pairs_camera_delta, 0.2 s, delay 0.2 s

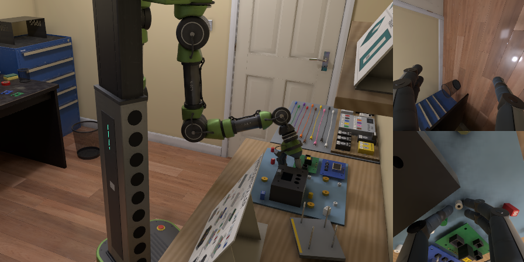R 377 165 1481, 2 86 50, -58 -40 71, 19, tips 0 -18 146, 12 18 146, -12 18 146. L -444 -99 2277, 16 41 90, -28 89 -36, 126, tips 0 75 145, 12 -74 147, -12 -74 147. Base. Camera 1620, 3 -91 -41

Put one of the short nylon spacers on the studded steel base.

R: position x=+0 y=+1 z=+1 rotation rx=+0.1 ry=-0.1 rz=+0.1 grip=-9 thumb thumb_x=+0 thumb_y=+5 thumb_z=+0 index index_x=+0 index_y=-4 index_z=+0 middle middle_x=+0 middle_y=-4 middle_z=+0 | L: position x=+0 y=+0 z=+0 rotation rx=+0.1 ry=+0.0 rz=+0.0 | base forward=+0 left=+0 turn_left=+0.0
